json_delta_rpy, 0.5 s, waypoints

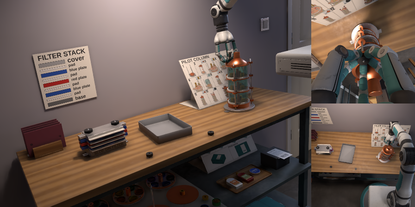R 616 18 254, -15 0 -99, -96 -25 14, 20, tips 0 -17 145, 17 -5 145, 12 15 146, -10 16 146, -17 -6 146. Base. Camera -537 1117 515, 84 -46 -28, -51 -85 -12

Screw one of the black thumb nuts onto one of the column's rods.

{"arm": {"position": {"x": 1.0, "y": 0.0, "z": 14.1}, "rotation": {"roll": 2.9, "pitch": -0.2, "yaw": 18.0}, "grip": 0.16, "thumb": {"thumb_x": 0.0, "thumb_y": -2.5, "thumb_z": 0.1}, "index": {"index_x": 2.4, "index_y": -0.9, "index_z": 0.4}, "middle": {"middle_x": 1.4, "middle_y": 2.1, "middle_z": 0.1}, "ring": {"ring_x": -0.7, "ring_y": 1.9, "ring_z": -0.1}, "little": {"little_x": -1.5, "little_y": -0.5, "little_z": 0.2}}, "base": {"forward": 0.0, "left": 0.1, "turn_left": 0.0}}
